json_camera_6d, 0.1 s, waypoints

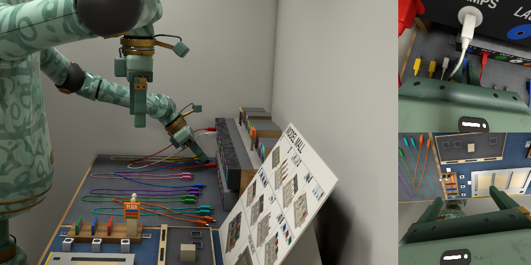R -123 -35 1194, -4 97 23, 18 23 -96, 110. L 13 79 1886, 62 76 20, 3 23 -97, 11. Base. Camera 539, 3 -97 -23
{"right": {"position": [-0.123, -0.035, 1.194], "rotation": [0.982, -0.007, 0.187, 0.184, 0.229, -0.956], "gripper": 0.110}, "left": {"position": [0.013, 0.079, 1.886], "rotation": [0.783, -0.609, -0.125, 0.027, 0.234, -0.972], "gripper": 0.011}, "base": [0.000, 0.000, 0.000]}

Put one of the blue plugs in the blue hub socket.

{"right": {"position": [-0.123, -0.036, 1.194], "rotation": [0.982, -0.008, 0.187, 0.184, 0.230, -0.956], "gripper": 0.110}, "left": {"position": [0.020, 0.081, 1.887], "rotation": [0.783, -0.610, -0.126, 0.027, 0.236, -0.971], "gripper": 0.000}, "base": [0.000, 0.000, 0.000]}
